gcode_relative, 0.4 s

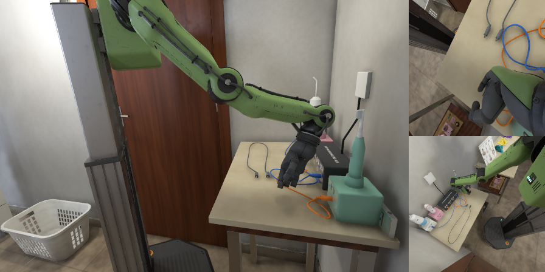R 390 -390 71, -70 -57 -43, 4 56 -83, 14, tips 17 27 106, 17 68 107, 7 44 74, -10 40 65. Base. Camera 76 -828 373, 22 94 -27, 96 -25 -9

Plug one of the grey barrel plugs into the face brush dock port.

G91 G1 X-8.0 Y10.8 Z-6.2 A25.5 B4.7 C28.3 S14.3
